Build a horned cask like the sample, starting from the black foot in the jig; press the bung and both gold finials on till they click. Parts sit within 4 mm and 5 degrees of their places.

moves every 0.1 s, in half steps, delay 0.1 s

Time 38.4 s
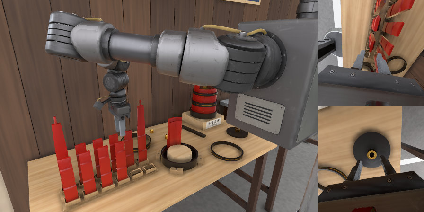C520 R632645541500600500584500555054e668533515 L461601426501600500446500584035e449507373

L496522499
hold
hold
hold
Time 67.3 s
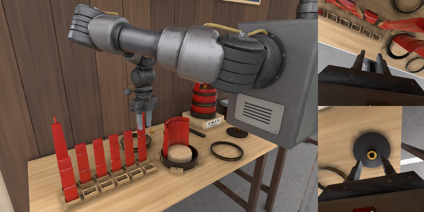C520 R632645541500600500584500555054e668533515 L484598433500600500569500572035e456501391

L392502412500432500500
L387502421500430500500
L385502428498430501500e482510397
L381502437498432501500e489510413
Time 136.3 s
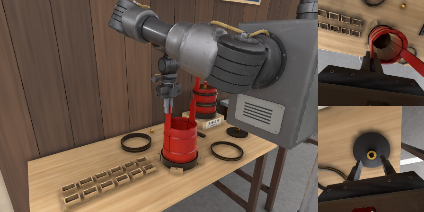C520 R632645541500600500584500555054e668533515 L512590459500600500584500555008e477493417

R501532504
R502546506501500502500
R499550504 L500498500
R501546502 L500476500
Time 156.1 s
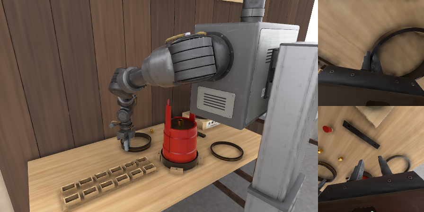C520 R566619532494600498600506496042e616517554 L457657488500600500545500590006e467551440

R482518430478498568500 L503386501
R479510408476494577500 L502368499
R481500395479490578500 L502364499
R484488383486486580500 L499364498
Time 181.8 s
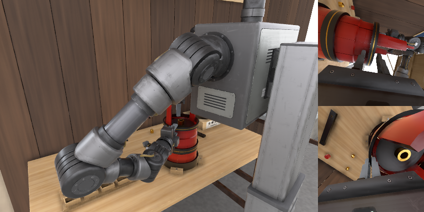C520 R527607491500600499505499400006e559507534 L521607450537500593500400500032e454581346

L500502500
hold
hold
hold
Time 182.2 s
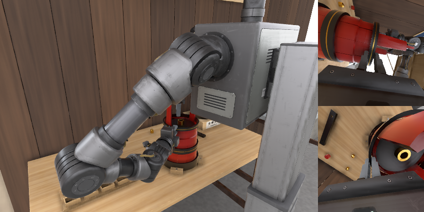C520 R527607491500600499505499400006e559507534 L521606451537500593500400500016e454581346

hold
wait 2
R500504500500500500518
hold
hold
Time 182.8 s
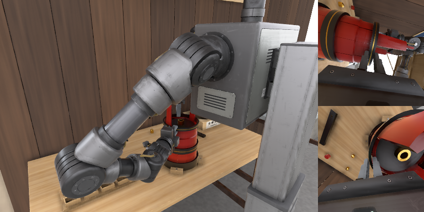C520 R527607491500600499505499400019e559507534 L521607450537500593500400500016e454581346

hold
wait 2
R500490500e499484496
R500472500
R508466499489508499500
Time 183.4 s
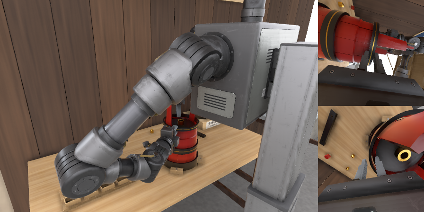C520 R527607491500600499505499400024e558507534 L521607450537500593500400500016e454581346

R520474498471522501500
R531490499455534504500
R536500501447542506500
R536504501446542509476
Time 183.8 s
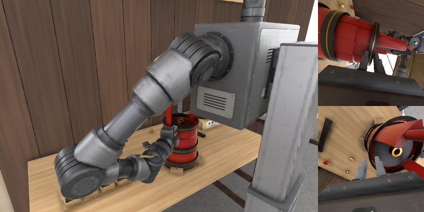C520 R530602491498599484493484402024e570506542 L520607450537499593499400499016e454581346

R532502500449540512500
R523508499460532513500
R513520500475520508500
R504532501489510504500e527532506 L500512500
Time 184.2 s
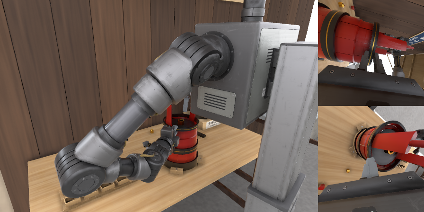C520 R536602491484588455471452417000e597518552 L521607450537500593500400500016e454581346

R500538500e502520499 L500526500
R499540498 L499538498
R499540498 L499540498
R500540500 L501540502
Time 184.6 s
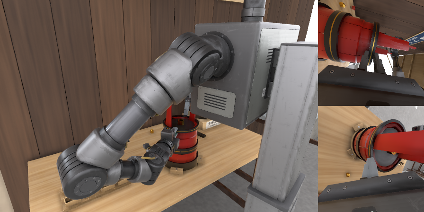C520 R537608491480585451468447421000e601523553 L521609450537499593500400499016e455582346

R499532503 L499532503
R498528501 L498526501
R500524500 L500524500
R500520500 L500520500
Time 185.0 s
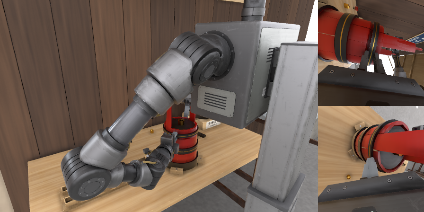C520 R537613491480585451468447422000e600527552 L521615450538499593500400499016e457584347

hold
hold
hold
hold
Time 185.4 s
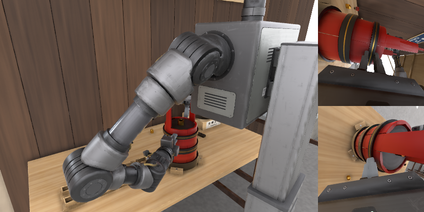C520 R537615491480585451468447422000e600529552 L521617450537499593499400499016e458585347

R507492517 L501506502498500501510
R512482536502496499500 L501506502498500501508
R504492566508486498500
R495516590515472495540 L499502498
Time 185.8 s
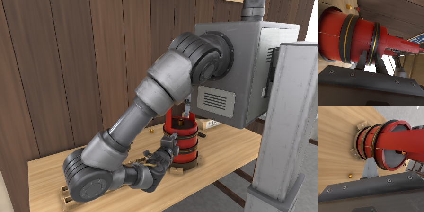C520 R538613495481585451470447421000e602527553 L521618450537499593499400500026e458585347

R483540606523460493540e429470489 L490502480
R475552613527456493540 L476502464496502501500
R472558616528454495537 L451502465483510505500
R474558615529454497500 L428500479465520509526
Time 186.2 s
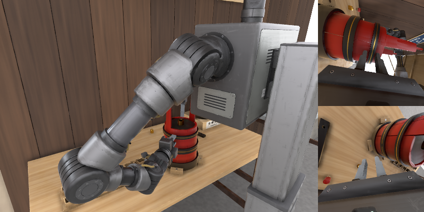C520 R535620516495592461490461409031e592522551 L518618446538502592500400502024e456583344

R472560618530452501500 L411496497446526515500e406366507
R471560620530452503500e432532471 L399492507433524519500
R469560621529452505500e445548471 L394486509427516527500
R472560616528454508500e454558475 L394484504427508534500
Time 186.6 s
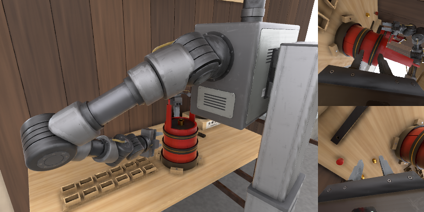C520 R529631539504598479520478405046e577524546 L500616445549538578513408537048e440560344

R472556610526456509500e461558470 L394478504429504541500
R473552601524460509500e463556470 L390476505430500545500
R477542581519468508500e473546475 L390472505431498547500
R481530560515476508500e484536482 L388466504431496547500
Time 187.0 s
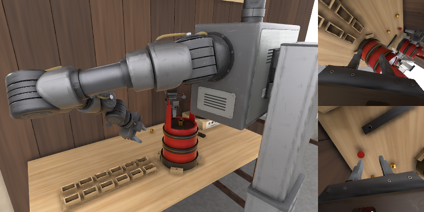C520 R523641559502600495547494412046e569535540 L480612445535579550534440572050e430537356

R489518533510486505500 L396454497435494546500
L407446492439490540500
L429450489450488533500
L451462490464490524500e523428585
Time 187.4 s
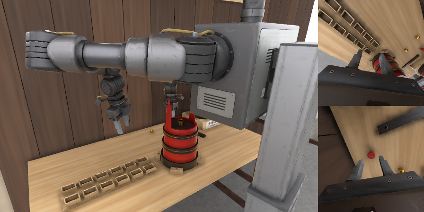C520 R522644565500600500555500416046e566540537 L461603444509599513540485590050e428516382

L475478493479494513500e519450555
Le510474524
L498500501496500501500
L500502500
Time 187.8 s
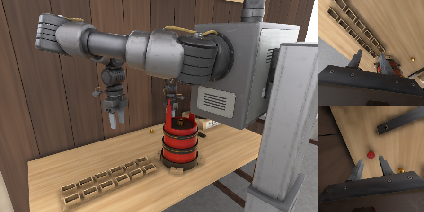C520 R522644565500600500555500416046e566540538 L456599443501600501537499593050e431506393

hold
hold
hold
R502518499
R502534499
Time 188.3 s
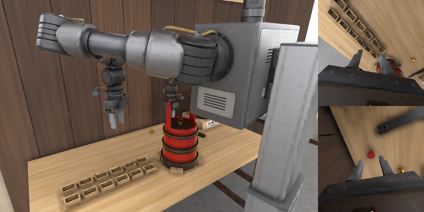C520 R522644565500600500555500416046e566540538 L456599444500600500537500593050e431506394

R502550499
R501552502
R503548501
R502538499e482548470
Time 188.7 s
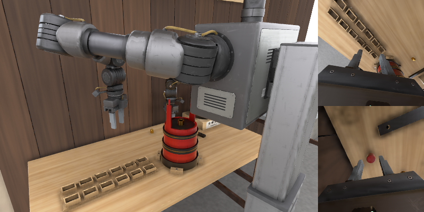C520 R522652565500600500555500416046e564547534 L456599444500600500537500593050e431506394

R502522499500500500500e489530478
Re493514490
R501502502
hold
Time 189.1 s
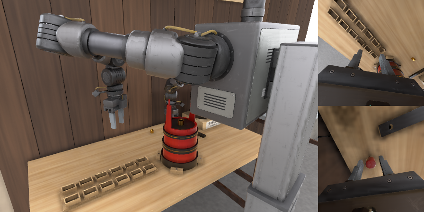C520 R522656565500600500555500416046e562553529 L456599443500600500537500593050e431506394

R500502500500500500460 L500502500
R500502500500500500460
R500500500500500500460
R500500500500500500467
hold
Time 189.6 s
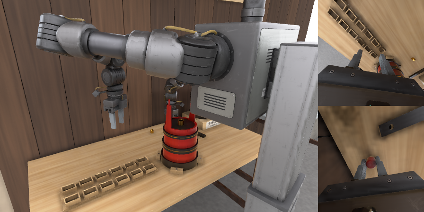C520 R522656565500600500555500416026e562553529 L456599444500600500537500593050e431506394

R500502500
hold
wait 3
R500478500
R501450497
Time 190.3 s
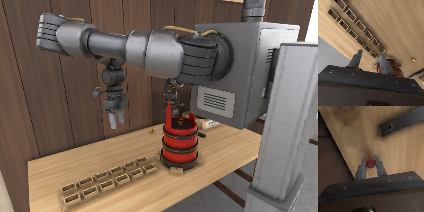C520 R522656565500600500555500416026e561553529 L456599443500600500537500593050e431506394

R500416487500494500500
R501398470498486501500
R501392445498472501500e546398553
R502398420499460498500e539404536
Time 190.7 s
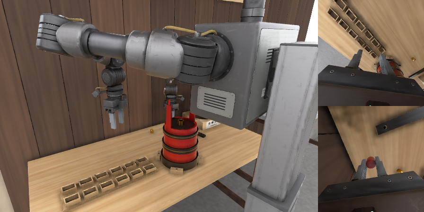C520 R522643563500600500558500418026e569540539 L456599444500600500537500593050e431506394

R503416396499448498500
R502430386499442498500
R504438379497440499500
R504440379497440499500
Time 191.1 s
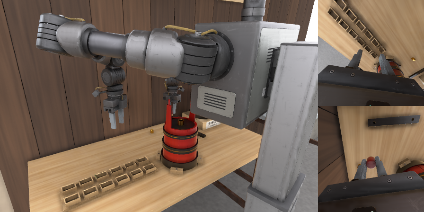C520 R522625545500600501580501441026e575524545 L456599443500600500537500593050e431506394

R504442379497438499500
R503442377497438499500
R501442378500438500500e461448477
R502440375499438498500e450446468
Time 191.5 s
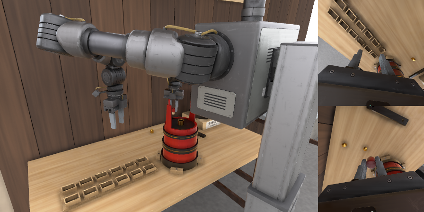C520 R523613522500600500597501478026e573515544 L456599444500600500537500593050e431506394

R503440377499438498500e446444461
R502440375497438499500
R503442377497440499500
R502444382499442498500
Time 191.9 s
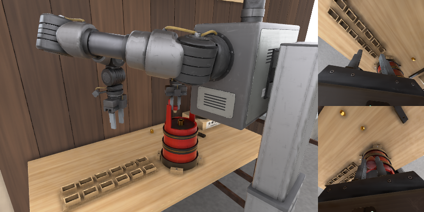C520 R524600498499600500598501519026e563504536 L456599443500600500537500593050e431506394

R506456393499450498500
R512472406499460498500
R521492426498478501500
R523506448498492501500
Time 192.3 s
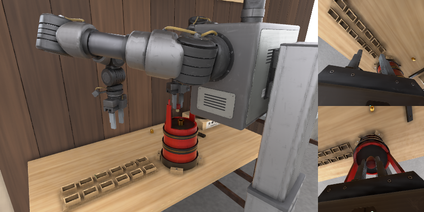C520 R525591477500600500586500551026e552497525 L456599443500600500537500593050e431506394

R517510474
R507508489
hold
R500502500
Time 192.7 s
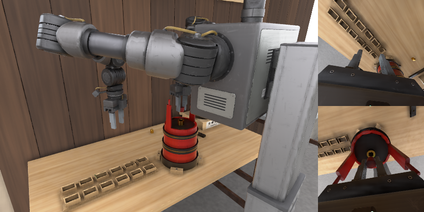C520 R529592470500600500584500554026e548497522 L456599444500600500537500593050e431506394

hold
hold
hold
R501516502
R501530502
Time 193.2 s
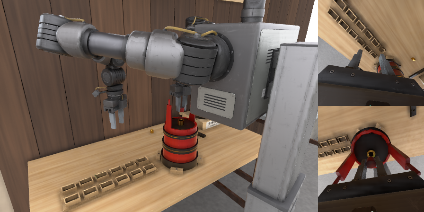C520 R529592470500600499584500554026e548498522 L456599443500600500537500593050e431506394

R500532500502500499500
R500526500
R500522500
R500522500e496512499
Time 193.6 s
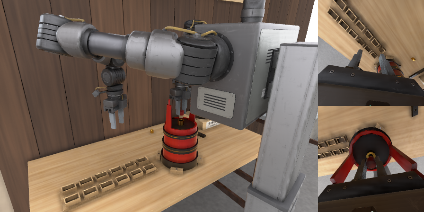C520 R528597470500600500584500554026e546502522 L456599444500600500537500593050e431506394

R500522500e496510499
R500520500
R502514499
hold
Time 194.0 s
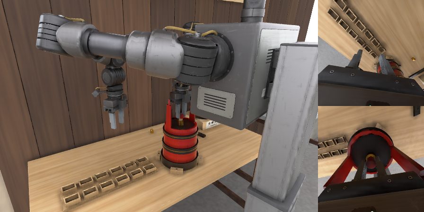C520 R528601470500600500584500554026e546504521 L456599443500600500537500593050e431506394

hold
R500506500500500500510
hold
hold
hold
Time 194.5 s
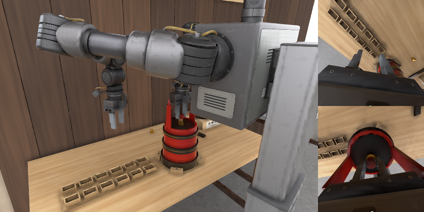C520 R528601470500600500584500554036e545505521 L456599443500600500537500593050e431506394

R500498500
R502486499
R502474499
R502468499
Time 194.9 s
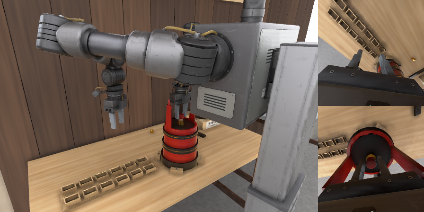C520 R528600470500600500584500554036e546504521 L456599443500600500537500593050e431506394

R502470499
R500482500
hold
R500500500
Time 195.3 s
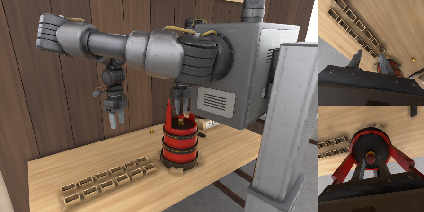C520 R529595470500600500584500554036e547499521 L456599443500600500537500593050e431506394

R500502500500500500464
hold
R500502500
hold
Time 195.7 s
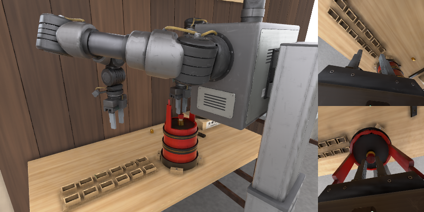C520 R529595470500600500584500554019e547499521 L456599443500600500537500593050e431506394

hold
hold
R500504500
R500512500
R502522499
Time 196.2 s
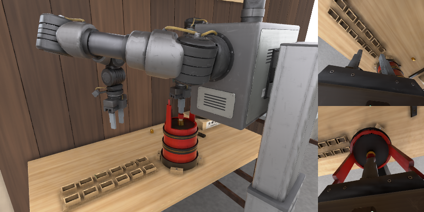C520 R529595470500600500584500554000e547499521 L456599443500600500537500593050e431506394

R502526499
R502526499
R501526502
R501526502
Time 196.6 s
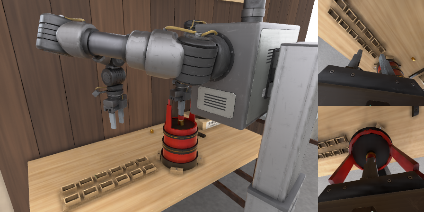C520 R529597470500600500584500554000e546502521 L456599443500600500537500593050e431506394

R501528502
R501528504
R501532504
R501532504
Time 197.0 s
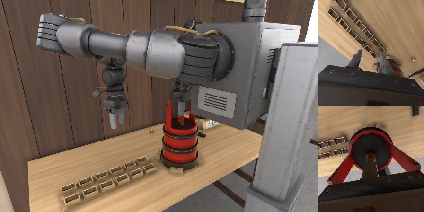C520 R529598470499600501584500554000e546503521 L456599443500600500537500593050e431506394

R501532504
R501534504
R501536504
hold
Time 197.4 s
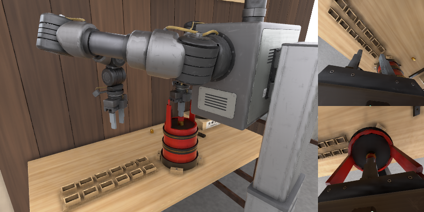C520 R529599470499600500584500554000e546504522 L457598443500600500537500593050e431506394

hold
R501512502
R499490504
R484476528
R470466558500500500540
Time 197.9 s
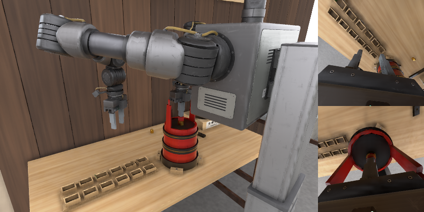C520 R528598470500600500584500554000e546503522 L456599443500600500537500593050e431506394

R475480592500500500540e558474551
R490500614500500500540
R515512625500500500534
R537516623
